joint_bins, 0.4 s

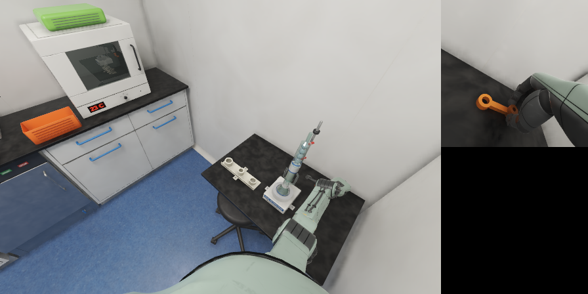R joints 22 37 43 -28 -35 31, 779 -331 26, 14 -20 -97, 77 -60 23, 17, tips 19 37 148, 31 73 150, 7 73 149, -13 51 68. Torso joints 642. Base. Camera 104 31 883, 64 27 -72, 39 -92 0

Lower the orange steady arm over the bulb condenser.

128 129 123 125 131 131 5 128 128 128 128 128 128 128 128 128 128 128 128 142 128 128 128
